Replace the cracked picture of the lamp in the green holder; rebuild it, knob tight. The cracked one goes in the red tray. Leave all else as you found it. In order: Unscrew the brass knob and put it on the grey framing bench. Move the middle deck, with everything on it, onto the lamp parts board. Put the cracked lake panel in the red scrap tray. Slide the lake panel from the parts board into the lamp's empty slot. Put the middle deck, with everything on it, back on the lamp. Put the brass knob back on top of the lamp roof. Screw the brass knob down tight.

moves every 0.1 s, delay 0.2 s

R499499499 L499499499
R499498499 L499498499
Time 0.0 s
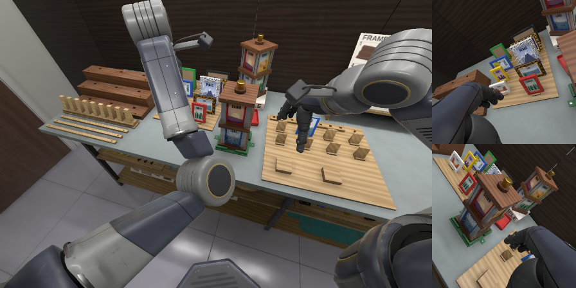C549 R549579326500600500487500599096t515488623i521606624m504606625r487607622l472604602e620560277 L472576364500600500513500401096t515512623i521394624m504394625r487393622l472396602e496577288 E493548

R499495498e500496500 L499495499e500496500
R499491498e500491500 L499491498e500491500
R499486498e500487500 L499486498e500487500
R499483499e500484501 L499483498e499484501
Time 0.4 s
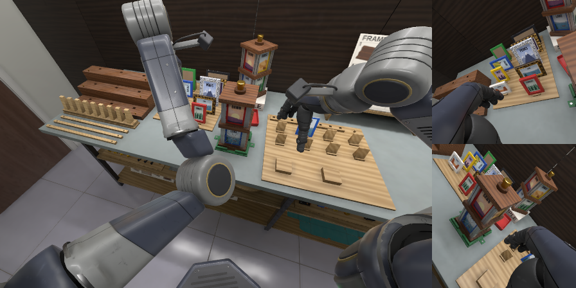C549 R549578326500600500487500599096t515488623i521606624m504606625r487607622l472604602e620561277 L472575364500600500513500401096t515512623i521394624m504394625r487393622l472396602e496577288 E493548

R499479499e499481501 L499479499e499480501
R499475499e499479502 L499476499e499477502
R499477499e499481501 L499478499e499479501
R499479499e500481501 L499479498e499480501
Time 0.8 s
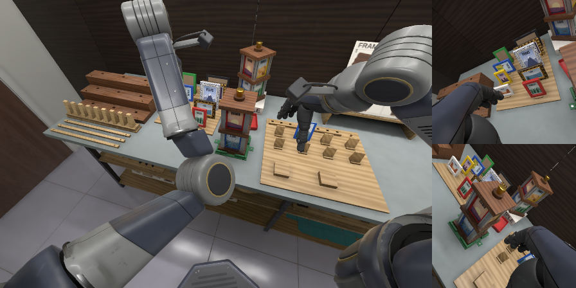C549 R549578326500600500487500599096t515488623i521606624m504606625r487607622l472604602e620561277 L472575364500600500513500401096t515512623i521394624m504394625r487393622l472396602e496577288 E493548

R499480498e500481500 L499480498e499481500
R499479498e500479500 L499479499e499479500
R499477499e500478500 L499477499e500477501
R499481499e500482500 L499481499e500482500
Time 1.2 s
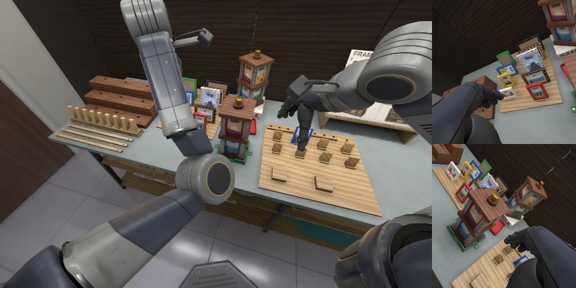C549 R549577326500600500487500599096t515488623i521606624m504606625r487607622l472604602e620561277 L472574364500600500513500401096t515512623i521394624m504394625r487393622l472396602e496577289 E493548

R499482499e500484501 L499482498e499483500
R499479499e500481501 L498479498e499480500
R499477498e500478500 L499478499e500478500
R499479498e500480500 L499480499e500479500
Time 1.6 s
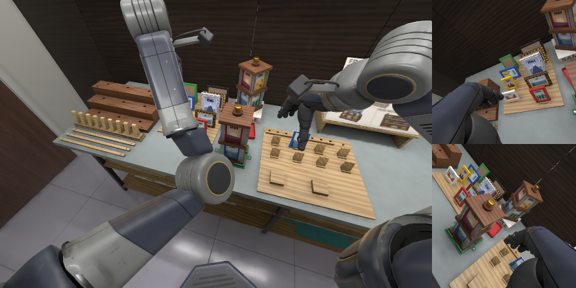C549 R549577326500600500487500599096t515488623i521606624m504606625r487607622l472604602e620561277 L472574364500600500513500401096t515512623i521394624m504394625r487393622l472396602e496577289 E493548

R499479498e500480501 L499479498e500479500
R499478499e500479501 L499478498e499479501
R499479499e500479500 L499479499e499480501
R499481498e500481500 L498481499e499481500
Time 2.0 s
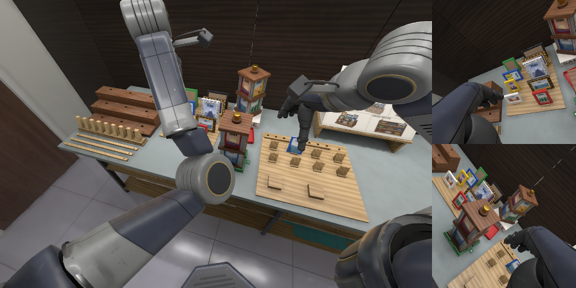C549 R549577326500600500487500599096t515488623i521606624m504606625r487607622l472604602e620561277 L472574364500600500513500401096t515512623i521394624m504394625r487393622l472396602e496577289 E493548

R499479498e500481501 L499480498e500480500
R499478499e500480501 L499478498e500479500
R499479499e500480501 L499478498e500479501
R499481498e500482501 L499481499e499481501
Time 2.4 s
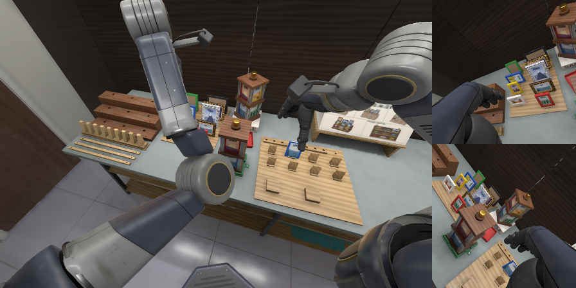C549 R550577326500600500487500599096t515488623i521606624m504606625r487607622l472604602e620561277 L472574364500600500513500401096t515512623i521394624m504394625r487393622l472396602e496577288 E493548

R498480498e500481501 L499481499e499481501
R498480499e500481501 L498480498e499481500
R499479499e500480500 L498479498e500479500
R499478498e500480500 L499479498e500479500
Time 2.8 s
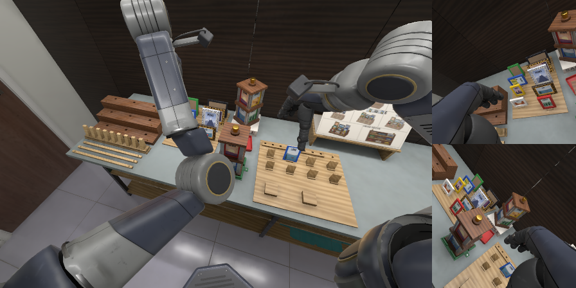C549 R549577326500600500487500599096t515488623i521606624m504606625r487607622l472604602e620560277 L472574364500600500513500401096t515512623i521394624m504394625r487393622l472396602e496577289 E493548

R499479498e500480500 L500479498e499480501
R499480498e500481501 L499480499e499481501
R499482499e500483500 L498482499e499482500
R499486499e501485499 L498486498e500484499
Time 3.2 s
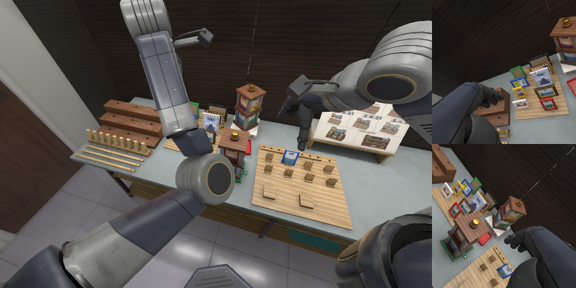C549 R549577326500600500487500599096t515488623i521606624m504606625r487607622l472604602e620560277 L472574364500600500513500401096t515512623i521394624m504394625r487393622l472396602e496577289 E493548

R498491498e500489499 L499491498e500490499
R498495498 L500495499e500495500
L499497499
hold
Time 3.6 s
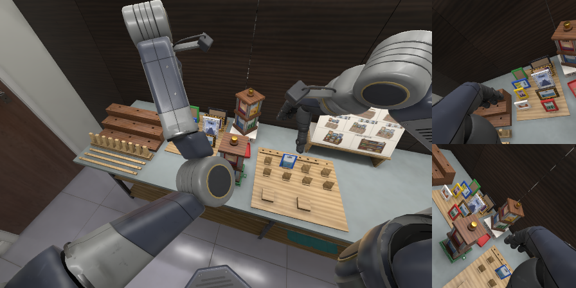C549 R549579326500600500487500599096t515488623i521606624m504606625r487607622l472604602e621561277 L472576364500600500513500401096t515512623i521394624m504394625r487393622l472396602e496578288 E493548

hold
R499498498
hold
B501499495
B504498483
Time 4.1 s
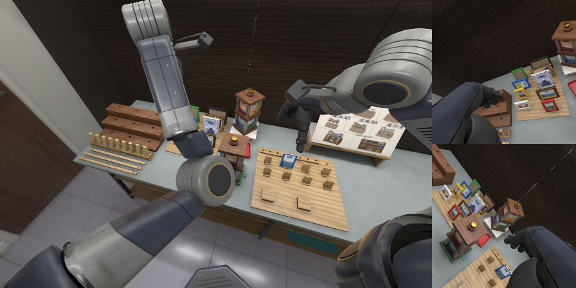C549 R549579326500600500487500599096t515488623i521606624m504606625r487607622l472604602e620560276 L472576364500600500513500401096t515512623i521394624m504394625r487393622l472396602e496577288 E493548

B508496468
L501500500 B511495453
B513493442
B515492435
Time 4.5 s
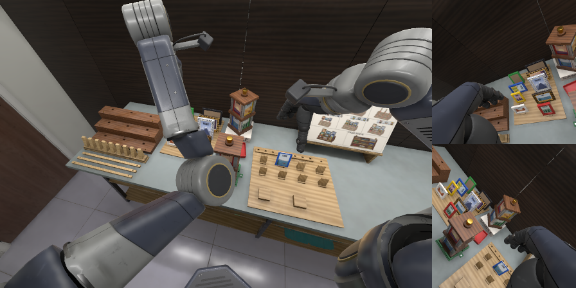C549 R550578326500600500487500599096t515488623i521606624m504606625r487607622l472604602e621560277 L472575365500600500513500401096t515512623i521394624m504394625r487393622l472396602e497577289 E493548

B516491433
B515492435
B513493441
B511494450
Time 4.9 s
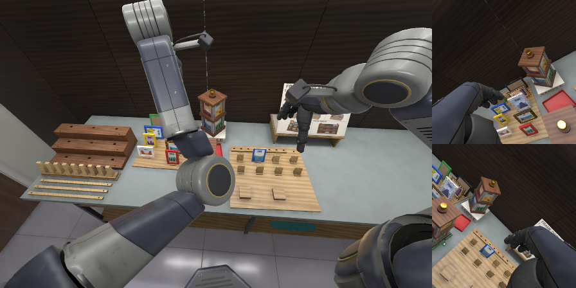C549 R550579326500600500487500599096t515488623i521606624m504606625r487607622l472604602e621560276 L472576364500600500513500401096t515512623i521394624m504394625r487393622l472396602e496577288 E493548

B508495464
B504497480
hold
hold
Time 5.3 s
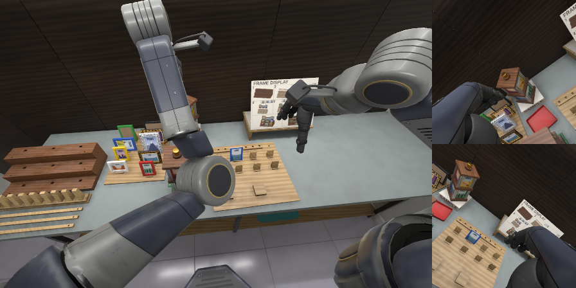C549 R549579325500600500487500599096t515488623i521606624m504606625r487607622l472604602e620560276 L471576364500600500513500401096t515512623i521394624m504394625r487393622l472396602e495577288 E493548

hold
hold
hold
hold
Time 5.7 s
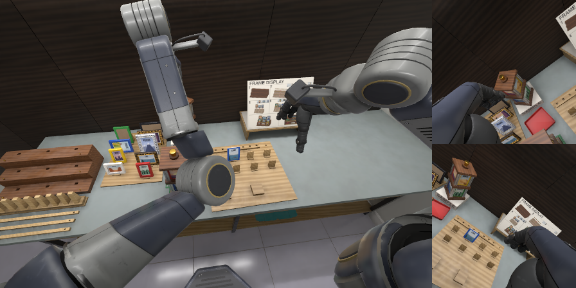C549 R549578326500600500487500599096t515488623i521606624m504606625r487607622l472604602e620560277 L471576364500600500513500401096t515512623i521394624m504394625r487393622l472396602e496577288 E493548

hold
hold
hold
R498499498
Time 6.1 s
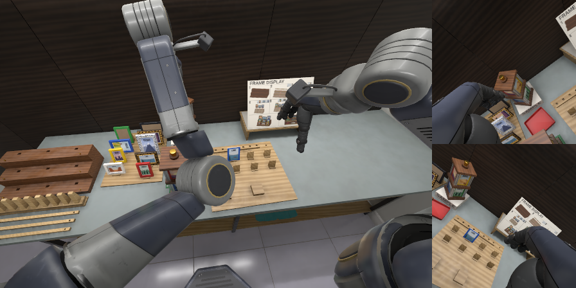C549 R549579326500600500487500599096t515488623i521606624m504606625r487607622l472604602e620560276 L472576364500600500513500401096t515512623i521394624m504394625r487393622l472396602e496577288 E493548

Lr500501500
Li501500500m501500500r500518501l500505503
Li502500500r501548490l503533506
Lm502500500r502563461l507560489
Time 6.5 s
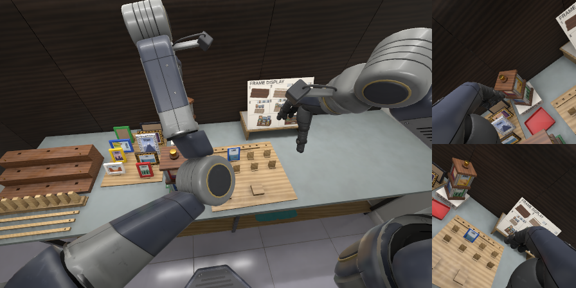C549 R549578326500600500487500599096t515488623i521606624m504606625r487607622l472604602e621560277 L472576364500600500513500401096t515512623i521394624m504394625r487393622l472396602e496577288 E493548

Li502500500r502546449l507559460
Lr502519456l502532454
Ll501506468
Ll501499491
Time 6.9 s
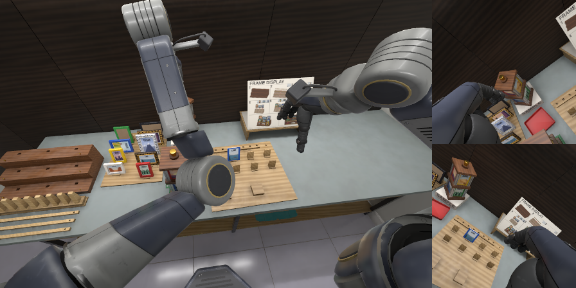C549 R549579326500600500487500599096t515488623i521606624m504606625r487607622l472604602e620560276 L472576364500600500513500401096t515512623i523395624m506394625r489458588l478455593e496577288 E493548

Lr500500497l501499496
L499499499r500500499
L498499501501502501500l500500498
L497498505502505502500l500500499e492503506
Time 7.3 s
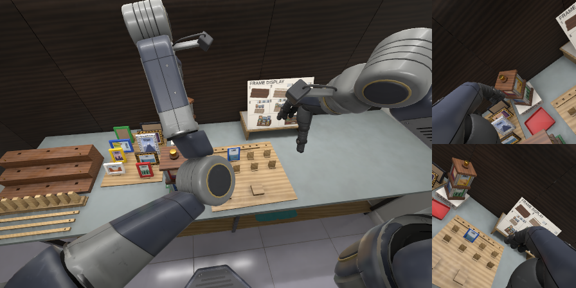C549 R549579326500600500487500599096t515488623i521606624m504606625r487607622l472604602e620560276 L472576364500600500513500401096t515512623i524395624m506394625r490460566l479461561e496577288 E493548

L496497508503507503500e486508509
L495497510504509504500e482510511
L494498512504512506500e478512512
L494500513504515507500e474513513
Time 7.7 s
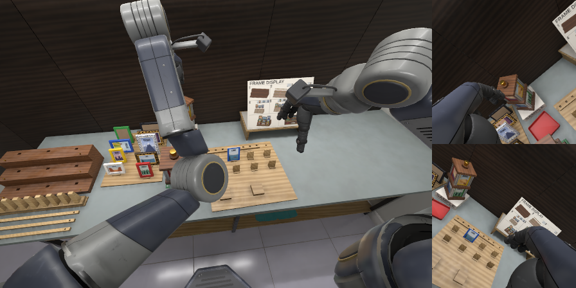C549 R549579326500600500487500599096t515488623i521606624m504606625r487607622l472604602e620560277 L471575368496600503505503400096t515512623i524395624m506394625r490460566l479461560e493579290 E493548

L494504514504517508500e472514512
L494508513503518508500e468516511
L494514512502520508500e464518510
L493521510500522509500e461518509
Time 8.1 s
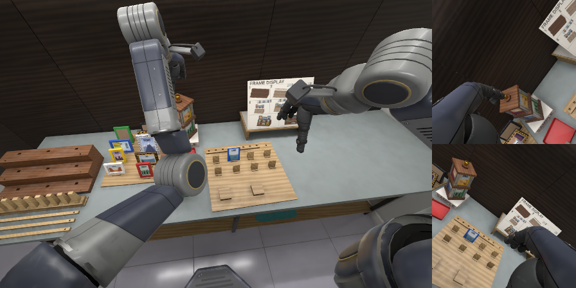C549 R549579326500600500487500599096t515488623i521606624m504606625r487607622l472604602e621560276 L468576375486598511480508402096t515512623i524395624m506394625r490460566l479461560e482584296 E493548

L491527508498522508500e459518506
L490533505497523507500e458517503
L490539501496523505500e457518499
L489544496494523503500e457518496
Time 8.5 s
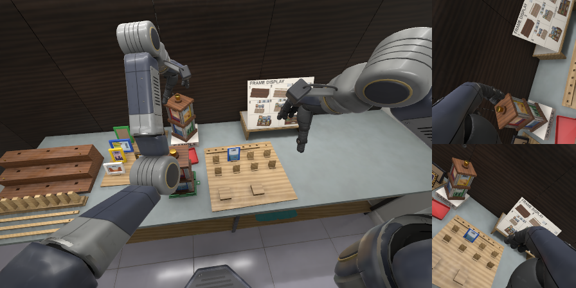C549 R550578326500600500487500599096t515488623i521606624m504606625r487607622l472604602e621560276 L465586380477596516449502414096t515512623i524395624m506394625r490460566l479461560e465591299 E493548

L487547491492522501500e459516493
L487547487492520499500e461515491
L487546483492518497500e464514489
L488544481492516495500e467513487
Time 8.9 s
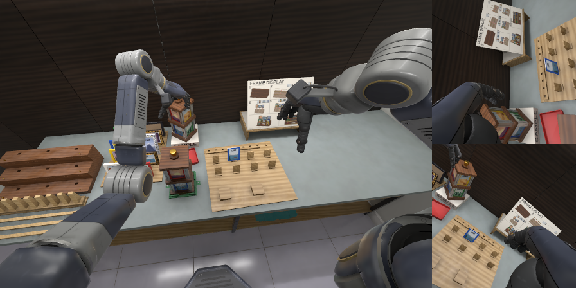C549 R550579326500600500487500599096t515488623i521606624m504606625r487607622l472604602e621560276 L461606378477596514423491437096t515512623i524395624m506394625r490460566l479461560e447600297 E493548

L489540480493515493500e471511487
L490536479493512493500e475509487
L491530480494510493500e479507488
L493525482495508493500e483506489
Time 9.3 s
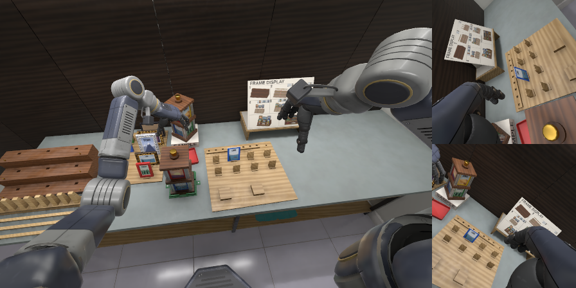C549 R550578326500600500487500599096t515488623i521606624m504606625r487607622l472604602e621560276 L456625370487599507410491458096t515512623i524395624m506394625r490460566l479461560e433606292 E493548

L494519485496505493500e487505491
L496514488497504494500e491503493
L498508491498503497500e494501496
L499504495499501499500
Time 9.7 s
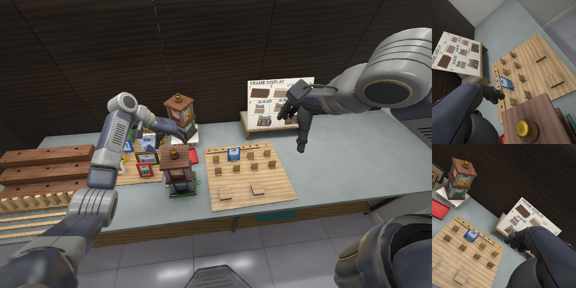C549 R550578326500600500487500599096t515488623i521606624m504606625r487607622l472604602e621560276 L454635363498600501405498468096t515512623i524395624m506394625r490460566l479461560e425609286 E493548

hold
hold
hold
hold
hold
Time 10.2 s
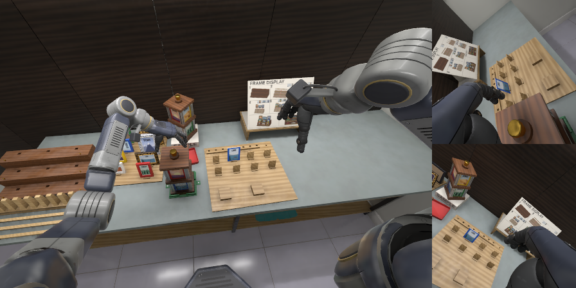C549 R550578326500600500487500599096t515488623i521606624m504606625r487607622l472604602e621560276 L454637361500600500405500470096t515512623i524395624m506394625r490460566l479461560e423610285 E493548

L499498497
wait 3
Lt500493501i500511501m500508500
L499500499500503499500t500488501i500515501m500512500
L499500499500517499500t500488501i500514500m500512500
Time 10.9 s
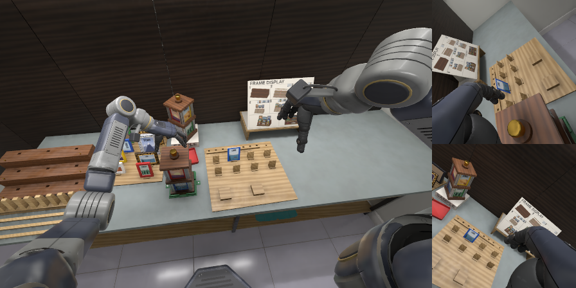C549 R550578326500600500487500599096t515488623i521606624m504606625r487607622l472604602e621560276 L454637361500600500405500470096t515512623i524395624m506394625r490460566l479461560e423610284 E493548

L500499499500531500500t500487500i500511500m500512500
L500499499500537500500t500487500i500511500m500512500
L500499499500535500500t500488500i500506500m500512500
L500498498500521500500t500494500i500505500m500505500
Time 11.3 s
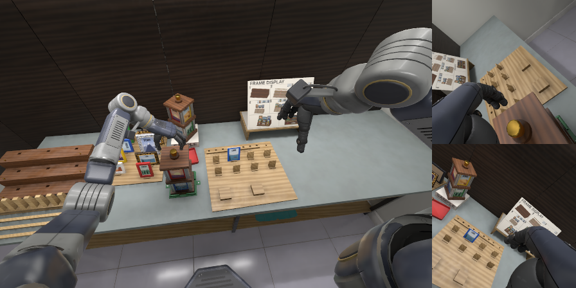C549 R550578326500600500487500599096t515488623i521606624m504606625r487607622l472604602e621560277 L454637361500600500400500495075t515499624i524411625m506407625r490460566l479461560e424604290 E493548

L500498497500507500500t500501500i500501500
L499499497t500492500i500506500m500503500r500500499l500500499
Lt500498500i500501500m500502500r499500500l501500500
L498501498t500492499i500504499m500505499r500500499l500500499
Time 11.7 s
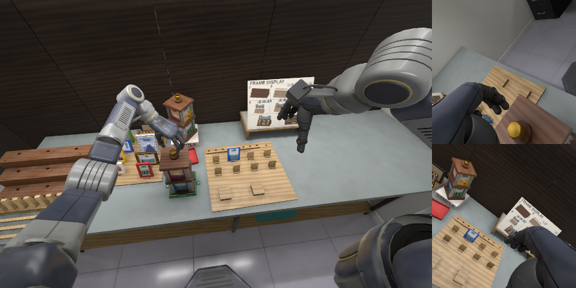C549 R550579325500600500487500599096t515488623i521606624m504606625r487607622l472604602e621560276 L454637361500600499404500528056t515489624i524419625m506417625r490460566l479461560e427594297 E493548

L499509499501500500500t500496500i500504500m500505500r500500501l500500501
L499517499i500504500m500505500
L499519498i500501500m500501500r500500501
L499517498t501485497i499507499m500507498r500500498l501500498
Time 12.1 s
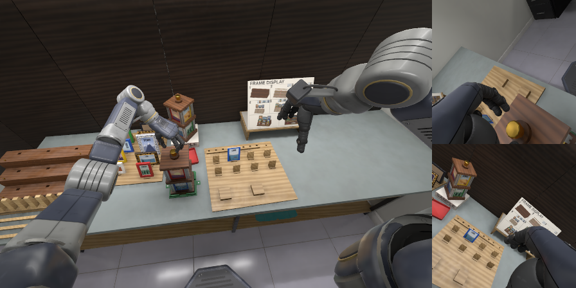C549 R550578326500600500487500599096t515488623i521606624m504606625r487607622l472604602e621560276 L454638361500600500404500528045t515482624i524423625m506422625r490460566l479461559e427594297 E493548

L499510497t499500500i500500501m501500500r500500499l501500500
L499503497t500492499i500505500m500505500r500500498l500500499
Lt499508501i500497500m500498501r500500501l500500501
Lt500499501i500505500m500503501
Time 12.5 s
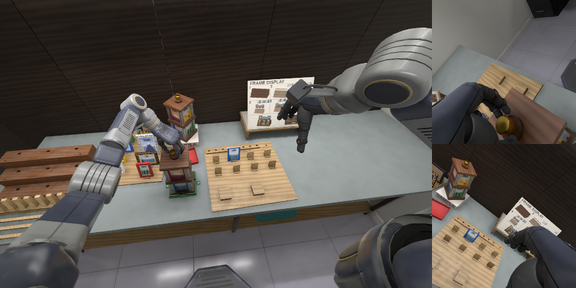C549 R550578326500600500487500599096t515488623i521606624m504606625r487607622l472604602e621560276 L454646361500600500404500528031t516473623i523429625m506427624r490460565l479461559e428596296 E493548

Lt500493500i500508500m500510500
Lt500496500i500502500m500502500
Lt501485496i499506498m500507497r500500498l500500498
Lt503476491i498510496m499512494r500500497
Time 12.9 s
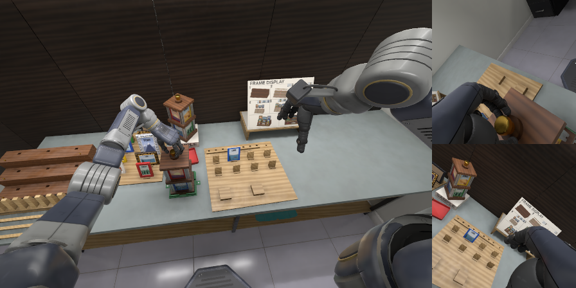C549 R550578326500600500487500599096t515488623i521606624m504606625r487607622l472604602e621560276 L453646361500600500404500528030t515475624i524431626m506429626r490460566l479461560e428596296 E493548

Lt504468486i498516495m499517493l501500497
Lt503473489i499513496m499515494r500500497l501499497
Lt502480493i499510497m500514495r500500497
Lt501481493l501500498
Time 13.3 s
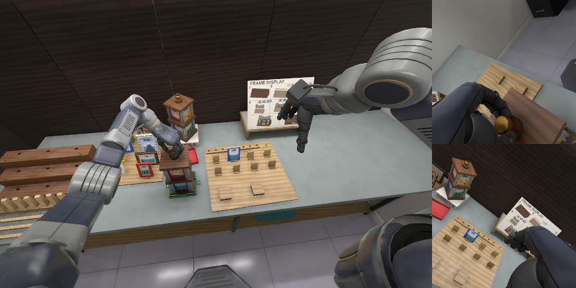C549 R550578326500600500487500599096t515488623i521606624m504606625r487607622l472604602e621560276 L453646361500600500404500528021t516468623i523434624m506430625r490460564l479461558e428596296 E493548

Lr500500497l500500498
Ll500500498
L500498499500497500500r500499497l500500498
L500499499500482500500t501480493r500499497l500499498
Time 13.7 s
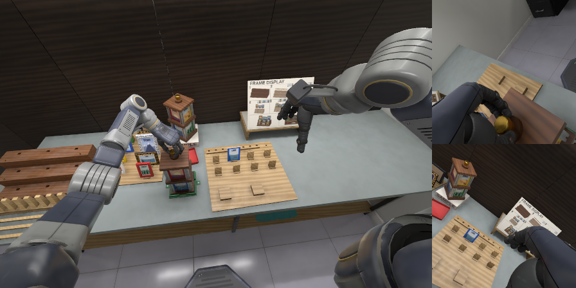C549 R550578326500600500487500599096t515488623i521606624m504606625r487607622l472604602e621560276 L453646361500600500404500528021t516468623i523435624m506431625r490460560l479460554e428596296 E493548

L499499498501466500500
L499499498501457500500t502475490i498513496m499516494r499499498l500499498
L499499499500451499500t503472488i498515496m499518493l500499499e494539463
L498499500500447499500t503470487i498516495m499519493r499499499l500499499
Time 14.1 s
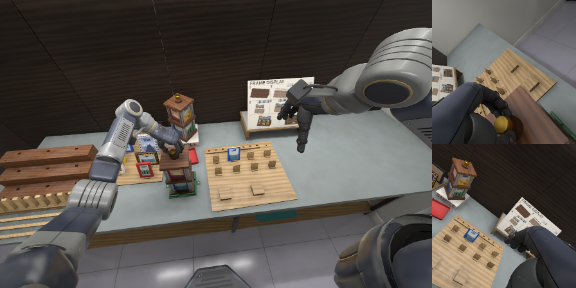C549 R550578326500600500487500599096t515488623i521606624m504606625r487607622l472604602e621560276 L454646360499600500400499494021t515468623i523435624m506430625r490459557l479459552e425605289 E493548

L498499500501445500500r500498499
L498499500501445500500
L498500500500445500500
L498500500500445500500
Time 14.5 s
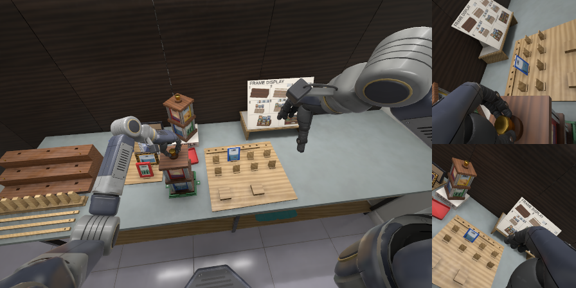C549 R550578326500600500487500599096t515488623i521606624m504606625r487607622l472604602e621560277 L454646361500600500435500424020t516468623i524435625m505431625r490457556l478458551e425621273 E493548

L497500500501445500500
L497500499501445500500
L497500499500445500500
L497500499500445500500
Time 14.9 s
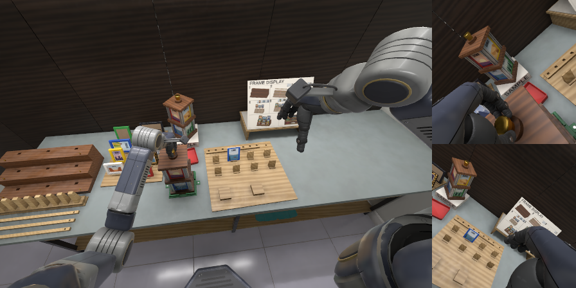C549 R550578326500600500487500599096t515488623i521606624m504606625r487607622l472604602e620560277 L454645361500600500513500401020t516468623i524436625m505431625r490457556l478458551e434628267 E493548

L497500498500445501500
L497500497500445501500
L497500496500445500500t501470487m500518492e526470535
L498500496500455500500t500483494i499508497m500510496
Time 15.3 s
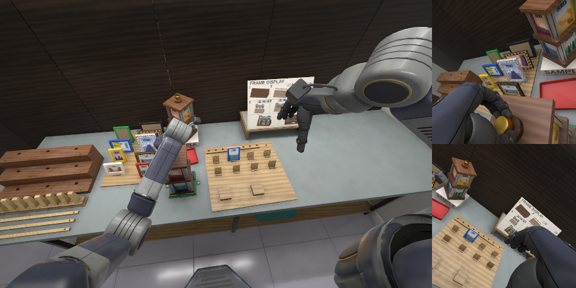C549 R549578326500600500487500599096t515488623i521606624m504606625r487607622l472604602e620560276 L453645361500600501582500443020t516468623i524436625m505431625r490457556l478458551e444624276 E493548

L497500496499477500500t500498500i500501500m500501500
L497501497499494500500t500501500i500498500m500498500
Lt500501499i500497500m500497500
L497501496t499501499i500496500m500495500
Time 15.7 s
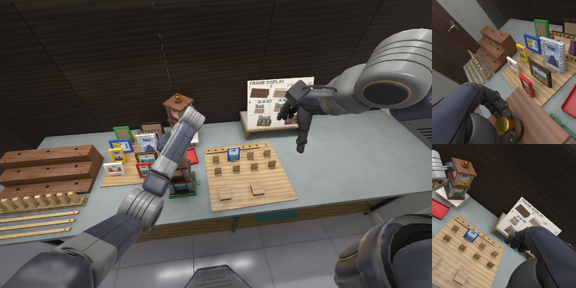C549 R549579325500600500487500599096t515488623i521606624m504606625r487607622l472604602e620560276 L453645361500600501600500491022t517470624i524435625m506431625r490457556l478458551e452614286 E493548

Lm500498500
Lt497497499i500499500m500501500
hold
L498500499500511500500t497495499
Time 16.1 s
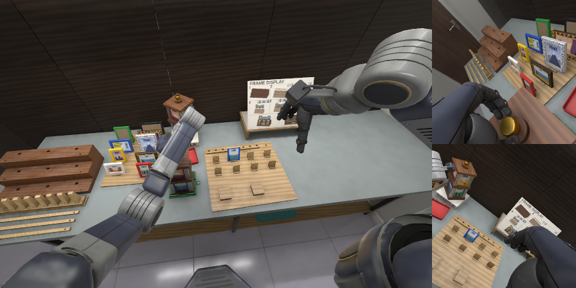C549 R549579326500600500487500599096t515488623i521606624m504606625r487607622l472604602e620560276 L453646361500600501600500491032t518476624i524431625m506427625r490457556l478458551e453614287 E493548

L498500499500533500500t498494499
L497500499499549499500t498494499
L497500498499555500500t499494499
L498500498500556500500t499494499
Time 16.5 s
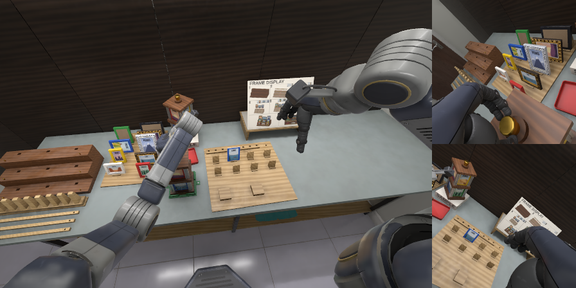C549 R549579326500600500487500599096t515488623i521606624m504606625r487607622l472604602e620560276 L453646360500600500592500461029t516475624i524431625m506430625r490457556l478458551e449618282 E493548

L499500499501556500500
L500500500501556499500e476509479
L501499499501556499500
L500498499501556500500
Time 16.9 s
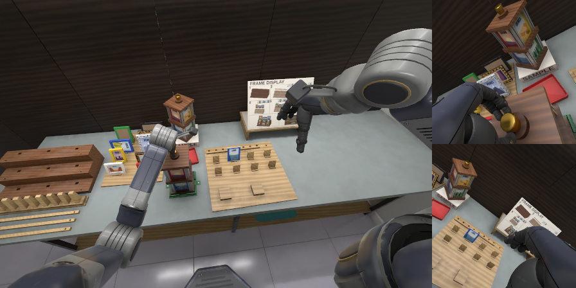C549 R550579326500600500487500599096t515488623i521606624m504606625r487607622l472604602e621560277 L453646361500600500533500406026t515471623i524430625m506430625r490457556l478458551e439627270 E493548

L500498499501556500500t501499499i499503499
L500498499501556499500t501500499i499504499
L499498498501556498500t501501499i499505499
L499497499501556498500t500502500
